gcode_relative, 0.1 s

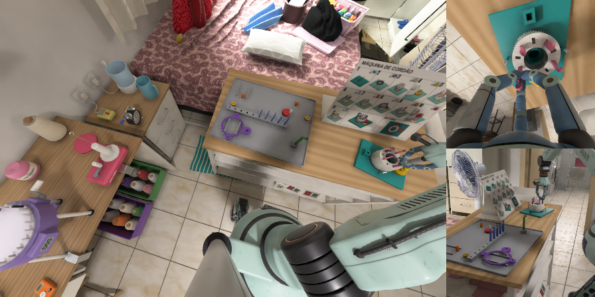R 384 -454 111, -3 1 -100, 53 -85 -2, 2, tips 0 -7 147, 7 5 146, -9 6 147. Base. Camera 26 225 704, 35 10 -93, 26 -96 0

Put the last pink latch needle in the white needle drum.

G91 G1 X0.1 Y0.0 Z-8.6 A0.0 B0.0 C0.0 S0.0
